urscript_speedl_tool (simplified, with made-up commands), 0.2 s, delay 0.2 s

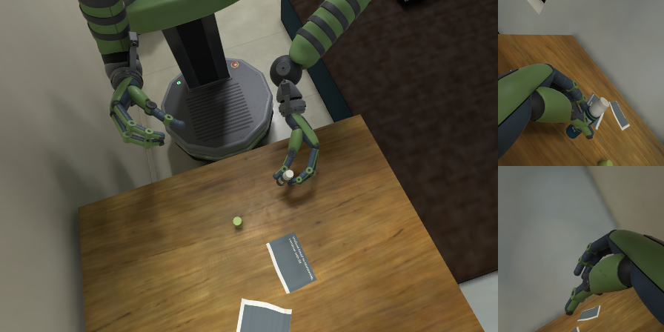R -204 441 258, 80 24 -56, -41 -47 -78, 44, tips 15 11 146, 23 70 143, 6 70 143. L 25 609 213, -48 38 -79, -88 -19 44, 20, tips 15 -26 147, 24 -60 144, 6 -61 144. Camera 720, -9 93 37, 100 10 0

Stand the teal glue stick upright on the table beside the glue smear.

right: speedl(in_tool([0.000, 0.000, 0.000, 0.00, 0.00, 0.00]), a=5)
right: rq_move(160)
right: set_thumb([0.000, 0.000, 0.000])
right: set_index([0.000, 0.000, 0.000])
right: set_middle([0.000, 0.000, 0.000])
left: speedl(in_tool([-0.104, 0.000, 0.029, 0.16, 0.07, 0.33]), a=5)
left: rq_move(244)
left: set_thumb([0.000, 0.000, 0.000])
left: set_index([0.000, 0.000, 0.000])
left: set_middle([0.000, 0.000, 0.000])
